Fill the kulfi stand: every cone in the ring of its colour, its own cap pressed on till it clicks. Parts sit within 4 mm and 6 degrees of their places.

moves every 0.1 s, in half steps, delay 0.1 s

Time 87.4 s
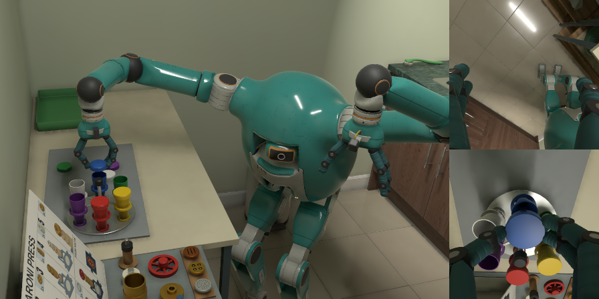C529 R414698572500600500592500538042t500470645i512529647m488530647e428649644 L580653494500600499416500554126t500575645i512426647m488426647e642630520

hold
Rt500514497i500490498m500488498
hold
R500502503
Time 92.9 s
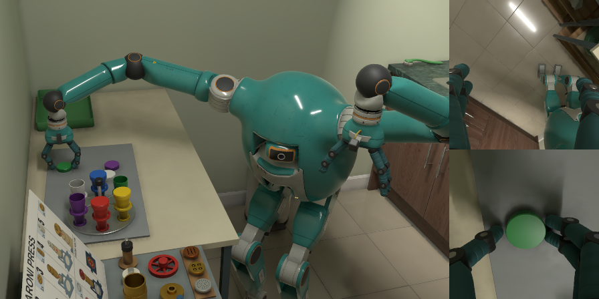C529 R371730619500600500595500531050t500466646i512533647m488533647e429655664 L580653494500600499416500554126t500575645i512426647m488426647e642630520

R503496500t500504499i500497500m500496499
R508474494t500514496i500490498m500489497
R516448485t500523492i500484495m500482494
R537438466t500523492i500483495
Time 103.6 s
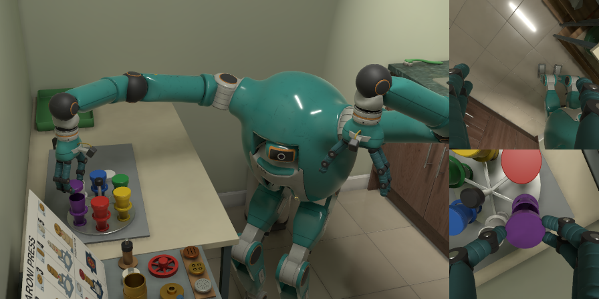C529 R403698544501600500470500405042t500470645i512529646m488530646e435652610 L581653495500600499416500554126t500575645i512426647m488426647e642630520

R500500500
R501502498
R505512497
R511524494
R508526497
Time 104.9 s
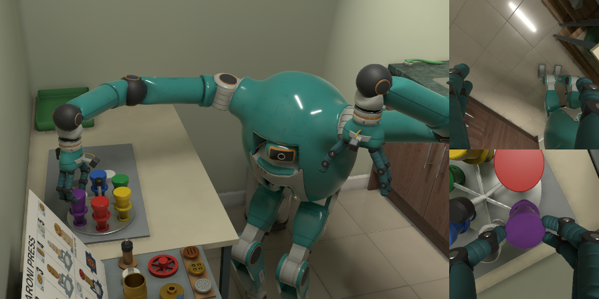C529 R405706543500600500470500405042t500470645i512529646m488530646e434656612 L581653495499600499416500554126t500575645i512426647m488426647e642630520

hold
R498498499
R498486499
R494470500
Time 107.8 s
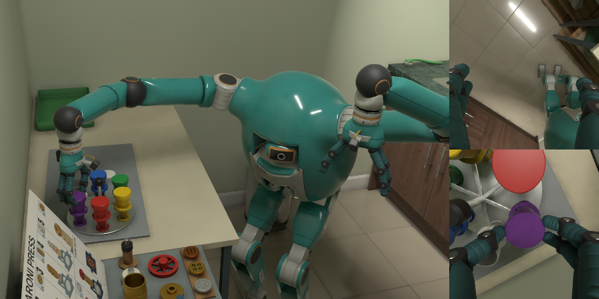C529 R405708543500600500470500405045t500469645i512530646m488531647e434657612 L580653494500600499416500554126t500575645i512426647m488426647e642630520

R499496502t500494500i500506500m500505500
R500472506500502500500
R502446515500506500500e501470514
R506446551500512500500e484464555
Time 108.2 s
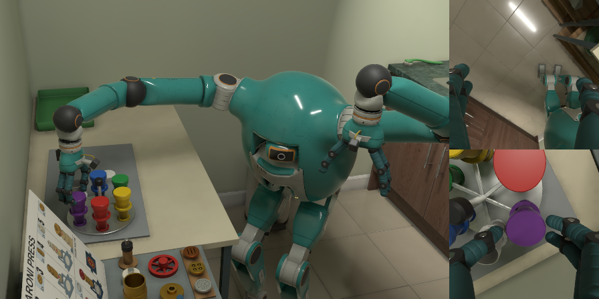C529 R405705544500600500470500405054t500464645i512535646m488535647e434656613 L580653494500600499416500554126t500575645i512426647m488426647e642630520

R509464587500518500500
R510486607500522500500
R510500610501522498500
R512508611501520498500
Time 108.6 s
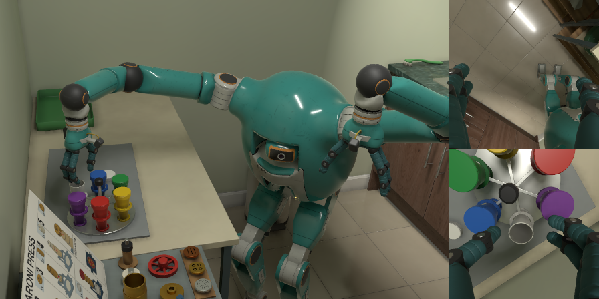C529 R406697559499600499459499409057t500462645i512537646m488536647e429651630 L580653495500600499416500554126t500575645i512426647m488426647e642630520

R513510610501520498500
R513512610501520498500
R512514608501520498500
R512524606500522500500
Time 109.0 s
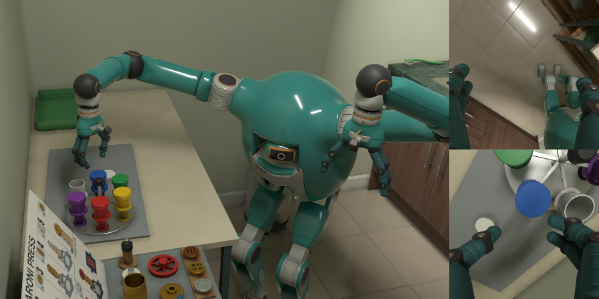C529 R409699583500600500445500416057t500462645i512537646m488536647e428649655 L581653495500600500416500554126t500575645i512426647m488426647e642630520

R510536599500522500500
R509558584501520498500
R507576565501520498500
R504578538501516498500
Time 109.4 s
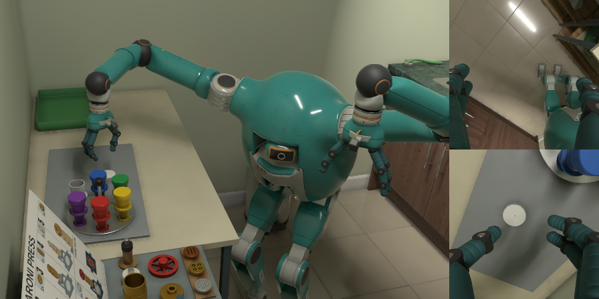C529 R411708604500600500433500426057t500462645i512537646m488536647e434646675 L581653495499600499416500554126t500575645i512426647m488426647e642630520

R501566517500510500500
R502540504
R500516500500502500500
hold
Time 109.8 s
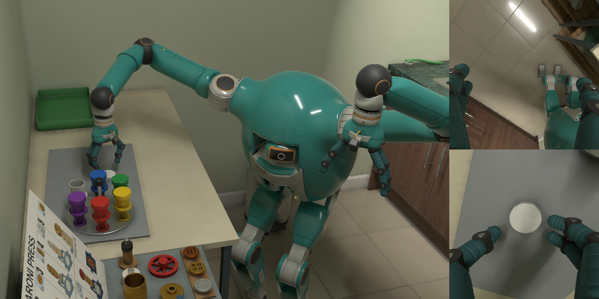C529 R412721609500600500427500432057t500462645i512537646m488536647e436646678 L580653494500600499416500554126t500575645i512426647m488426647e642630520

hold
hold
R500518497
R501534496
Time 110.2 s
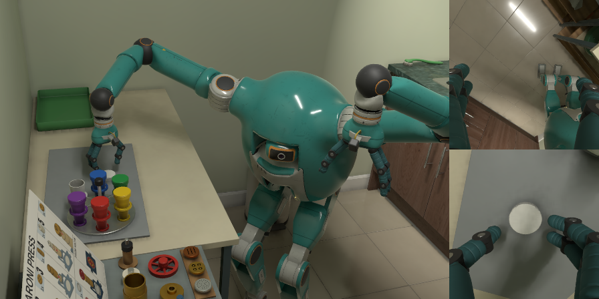C529 R411722609500600500426500432057t500462645i512537646m488536647e436646678 L580653494500600499416500554126t500575645i512426647m488426647e642630520

R501540498
R500532500
R500518500
R500506500
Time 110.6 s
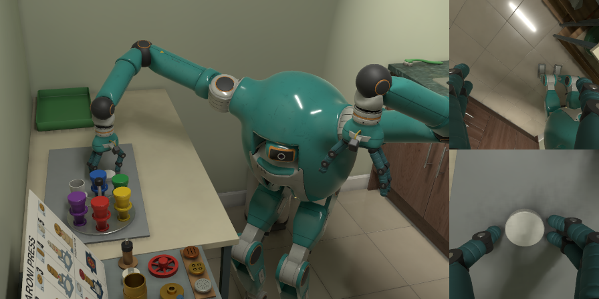C529 R412729609500600500426500432057t500462645i512537646m488536647e434647676 L580653494500600499416500554126t500575645i512426647m488426647e642630520

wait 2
R500500500t500504500i500496500m500496500
R500502500t500505500i500495500m500495500
hold
Rt500505500i500495500m500495500
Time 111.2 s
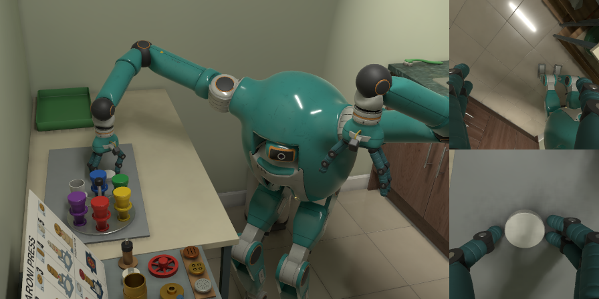C529 R412730609500600500426500432052t500465645i512534646m488534647e434648676 L580653494500600499416500554126t500575645i512426647m488426647e642630520

Rt500505500i500495500m500495500
R498496499t500501500i500499500m500499500
R498472499500504500500t500512497i500492498m500491498
R500444494500508500500t500524492i500483495m500482495
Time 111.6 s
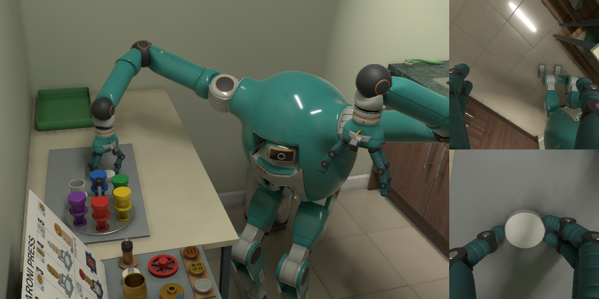C529 R411729609500600500426500432046t500468645i512531646m488531647e434648676 L580653494500600499416500554126t500575645i512426647m488426647e642630520

R496422480500516500500t500530489i500478494m500477493
R491412465500522500500t500526491i500480495m500478494
R485418444500524500500i500479495
R482430429500524500500t500523492i500481495m500480494
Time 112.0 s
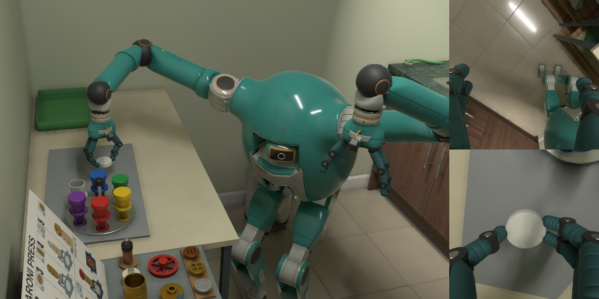C529 R410712604500600500418500442041t500471645i512530646m488530646e434647675 L581653495500600499416500554126t500575645i512426647m488426647e642630520

R480444416500524500500t500521493i500482495m500481495e473510418
R478452412500524500500t500520494i500483496m500482496e477504408
R478458407502524501500t500519494i500484496m500483496
R476464405502524501500
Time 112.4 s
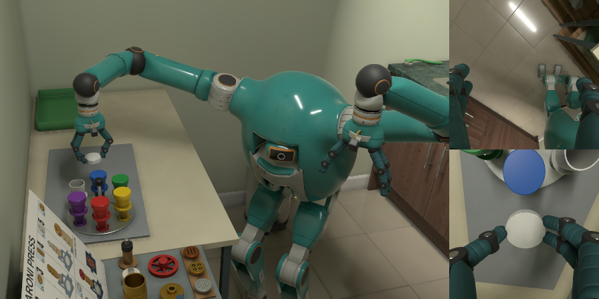C529 R406700586501600500409500458042t500471645i512529646m488530646e429649659 L580653495500600499416500554126t500575645i512426647m488426647e642630520

R476470405500524500500t500519495
R477478408499524502500t500518495i500485497m500484496
R484502430499518502500
R489522458500512503500i500486497m500485496
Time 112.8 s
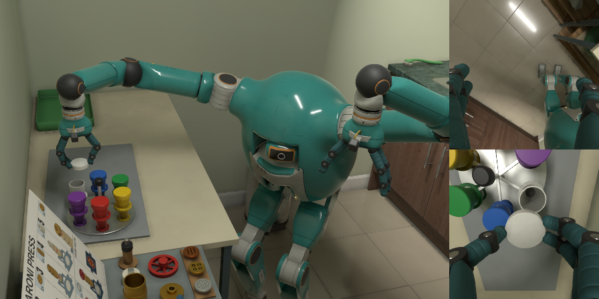C529 R401695566501600500403501474042t500470645i512529646m488530646e428650636 L580653494500600499416500554126t500575645i512426647m488426647e642630520

R493522483t500518495
R497512495
hold
Rt500517496m500486497
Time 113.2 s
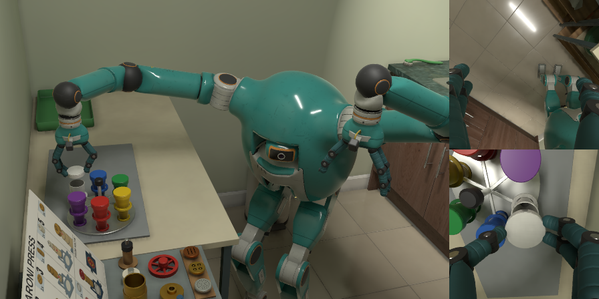C529 R400698562500600500402500478042t500470645i512529646m488530646e429652630 L580653495500600499416500554126t500575645i512426647m488426647e642630520

Ri500487497
hold
R500502500t500516495
R501512496
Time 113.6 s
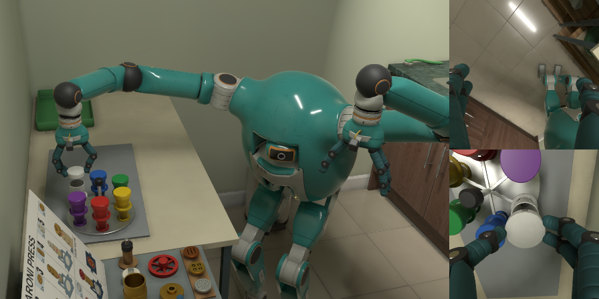C529 R400698562500600500403500478042t500470645i512529646m488530646e429652630 L580653494500600499416500554126t500575645i512426647m488426647e642630520

R502524491t500515496i500488497m500487497
R502528491e501504498
R501524496
R500516500
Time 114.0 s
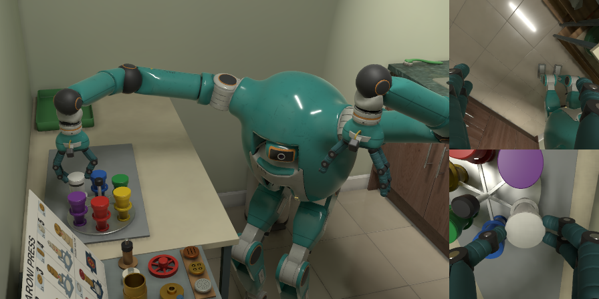C529 R400703561500600500403500478042t500470645i512529646m488530646e429653630 L580653494500600499416500554126t500575645i512426647m488426647e642630520

R499512502
R499510502
R500510500
R500508500
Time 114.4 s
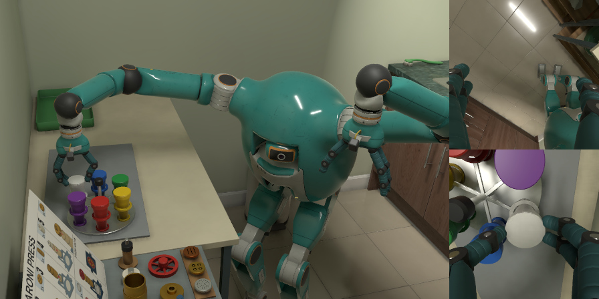C529 R400706561500600500403500478042t500470645i512529646m488530646e428654630 L580653495500600499416500554126t500575645i512426647m488426647e642630520

R500506500
hold
hold
hold
R500504500t500508498i500494499m500493499
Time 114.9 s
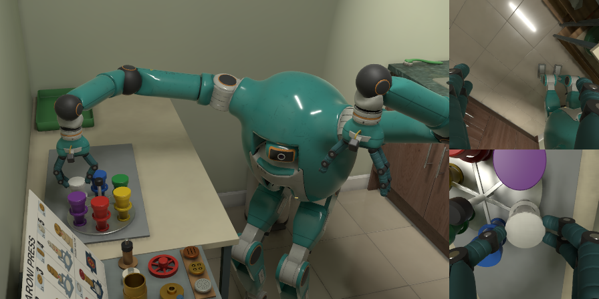C529 R400707561500600500403500478042t500470645i512529646m488530646e428655630 L580653494500600499416500554126t500575645i512426647m488426647e642630520

R500506500t500501500i500499500m500499500
R500506500t500499500i500502500m500502500
Rt500498500i500503500m500503500
R500502500t500497500i500504500m500504500
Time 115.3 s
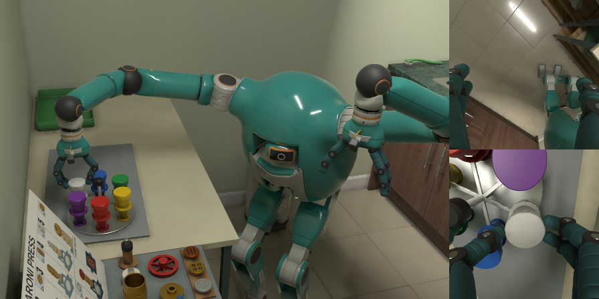C529 R400708561500600500403500478046t500468646i512531647m488531647e428655630 L580653494500600499416500554126t500575645i512426647m488426647e642630520

R500500500t500497500
R500486500t500497500
R500470500
R500466500i500501500
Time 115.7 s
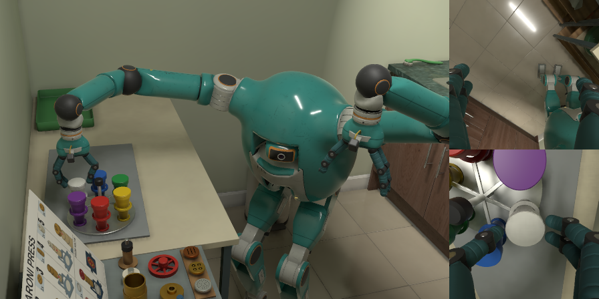C529 R400706561500600500403500478052t500465645i512534647m488534647e428655630 L580653494500600499416500554126t500575645i512426647m488426647e642630520

R500472500t500499500
R500486500
hold
hold
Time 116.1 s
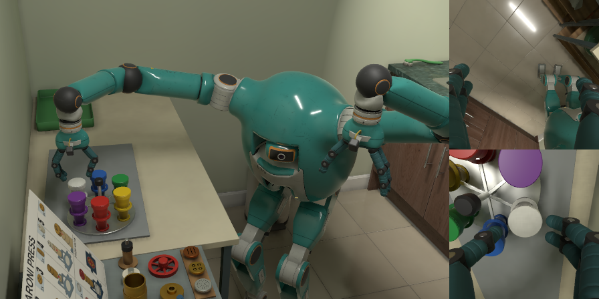C529 R400701561500600500403500478053t500464645i512535647m488534647e429653630 L580653494500600499416500554126t500575645i512426647m488426647e642630520

Rt500504500i500496500m500496500
R500502497t500512500i500488500m500488500
Rt500512500m500488500
R498504499t500512500i500488500m500488500
R498504499t500503500i500499500m500499500
R498504499t500509497i500493498m500493498
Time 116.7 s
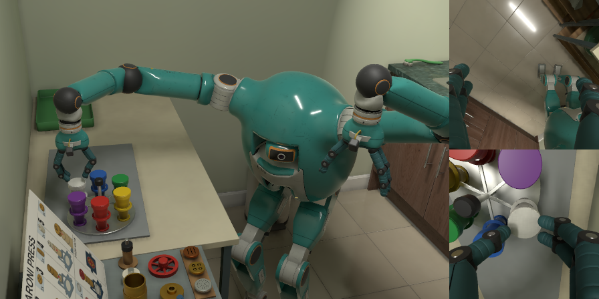C529 R400702561500600500403500478030t500476645i512524647m488523647e429653629 L581653494500600499416500554126t500575645i512426647m488426647e642630520

Rt500503500i500497500m500496500
R500504500t500504500i500496500m500495500
Ri500497501m500497501
R498504499t500505499i500496499m500496499
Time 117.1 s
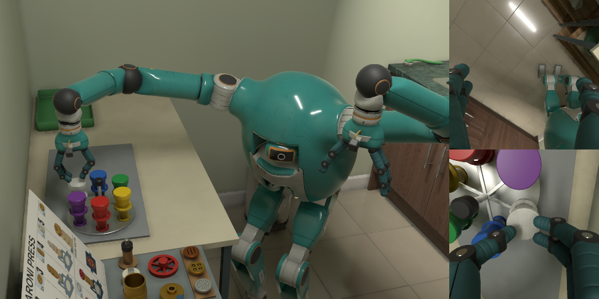C529 R400702560500600500403500478020t500481645i512519646m488518646e429653629 L581653494500600499416500554126t500575645i512426647m488426647e642630520

Rt500516493i500487495m500487495
R498504499t500502499i500498499m500497499
Rt500507497i500494498m500493498
Rt500491504i500505503m500506503
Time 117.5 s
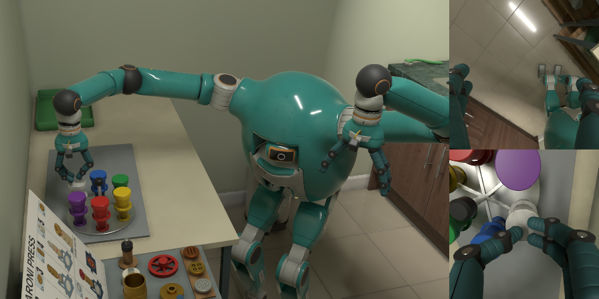C529 R400703560500600500403500478002t500491641i512511644m488510644e429654629 L580653494500600499416500554126t500575645i512426647m488426647e642630520

hold
hold
R500504500
R500510500
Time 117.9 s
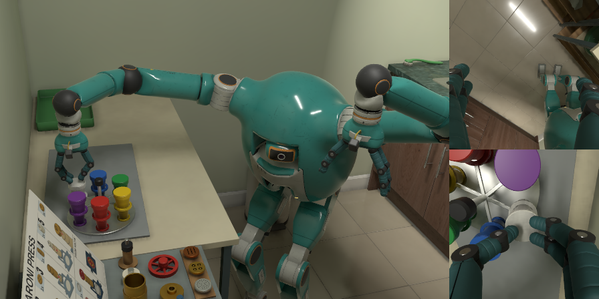C529 R400703560500600500403500478014t500484645i512515646m488515647e429654629 L581653494500600499416500554126t500575645i512426647m488426647e642630520

R500518500
R500524500
R500530500m500501500
R500536500501500498500
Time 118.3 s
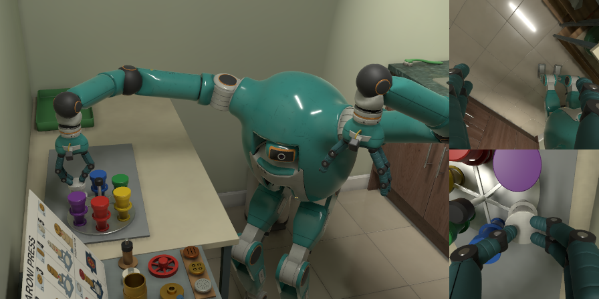C529 R400705560499600500403499478015t500483645i512515646m488515646e428654629 L581653495499600499416500554126t500575645i512426647m488426647e642630520

Rt500500501
R500532500t500501500i500499500m500499500
R500518500t500505499i500495499m500495499
R498502499t500510497i500491498m500491498
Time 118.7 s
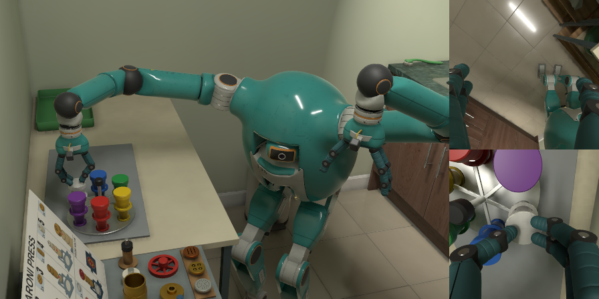C529 R400705560499600499402499478016t500483645i512516646m488516646e428655629 L581653495499600499416500554126t500575645i512426647m488426647e642630520

R498494493t500512495i500490497m500490497
R497486482t500508497i500494498m500494498
R503484454t500492503i500507502m500507502
R508486430t500489505e526492422
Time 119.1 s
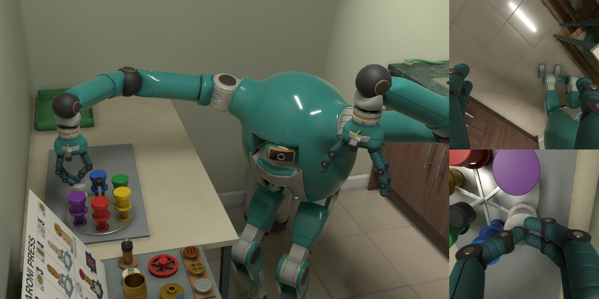C529 R400704558500600500403500478000t500494641i512507643m488507643e429655627 L580653494500600499416500554126t500575645i512426647m488426647e642630520

R518496428i500508503m500508503
R524502442
R519510466
R510514485
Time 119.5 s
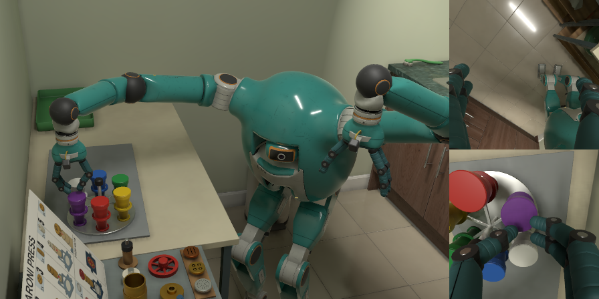C529 R403703545500600500403500478015t500484645i512515646m488515646e434654612 L581653494500600499416500554126t500575645i512426647m488426647e642630520

R504522495
R500526500
R499530502
R499536502
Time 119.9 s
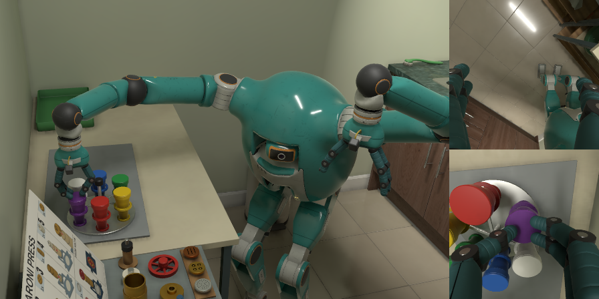C529 R405705543500600499403500478015t500483645i512515646m488515646e435655611 L581653495499600499416500554126t500575645i512426647m488426647e642630520

Ri500501501m500501501
R496532502
R496518502m500502501
R497504500t500503499i500498500m500499500
